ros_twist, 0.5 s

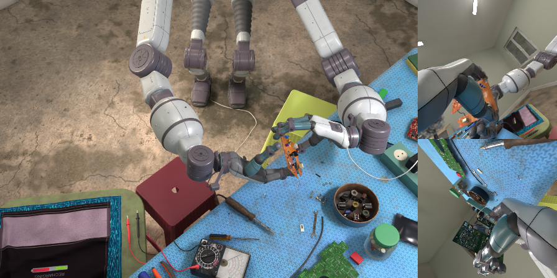R 966 224 174, -18 83 53, -1 54 -84, 119, tips 22 -12 152, 30 127 155, 5 129 155. L 907 230 178, 16 -83 -54, -1 54 -84, 99, tips 21 0 154, 30 -121 155, 6 -117 155. Camera 1746 45 1397, -56 -3 -83, -6 100 0

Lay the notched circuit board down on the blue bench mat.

right_twist: {linear: {x: -0.006, y: 0.027, z: 0.017}, angular: {x: 0.00, y: 0.00, z: 0.00}}
right_gripper: {position: 0.119}
right_thumb: {thumb_x: 0.000, thumb_y: 0.000, thumb_z: 0.000}
right_index: {index_x: 0.000, index_y: 0.000, index_z: 0.000}
right_middle: {middle_x: 0.000, middle_y: 0.000, middle_z: 0.000}
left_twist: {linear: {x: 0.000, y: 0.002, z: 0.000}, angular: {x: 0.00, y: 0.00, z: 0.00}}
left_gripper: {position: 0.084}
left_thumb: {thumb_x: 0.000, thumb_y: 0.000, thumb_z: 0.000}
left_index: {index_x: 0.000, index_y: 0.000, index_z: 0.000}
left_middle: {middle_x: 0.000, middle_y: 0.000, middle_z: 0.000}
